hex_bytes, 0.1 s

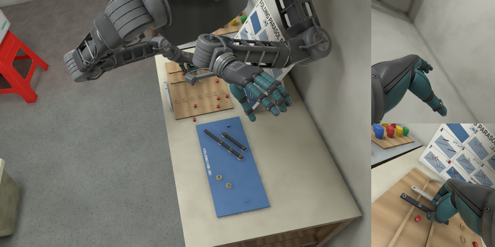R -90 1005 999, 0 100 1, 99 0 17, 11, tips 15 28 124, 15 65 126, 7 44 74, -10 40 66. L 113 543 391, 47 55 -69, -31 84 45, 96, tips 15 12 123, 21 -106 124, 4 -106 125, -13 -107 122. Base. Camera 1048, -9 82 57, 99 11 0

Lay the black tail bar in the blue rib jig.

8017FE82F800800800E19800800800800800800800800800800800800800800800800800800000800800800800800800800800800800800800800800800
